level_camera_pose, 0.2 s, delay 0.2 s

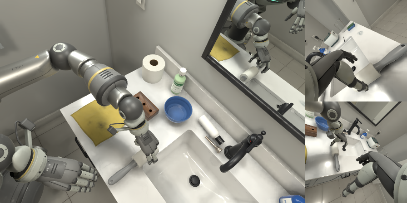R -146 510 83, 0 100 0, 99 0 -11, 81, tips 13 -10 103, 18 89 104, 3 90 105, -11 90 102, -24 88 86. L 38 657 181, 0 100 0, -64 0 76, 72, tips 13 3 104, 20 -82 105, 5 -82 105, -8 -34 55, -18 -33 50. Camera 743, 9 85 52, 99 -11 0
R463628271500600500599500489081t500500500i500500500m500500500r500500500l500500500 L510664295500600500436500576072t500500500i500500500m500500500r500500500l500500500

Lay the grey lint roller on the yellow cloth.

L510672295500600500435500576064t500495500i500505500m500505500r500500499l500500499
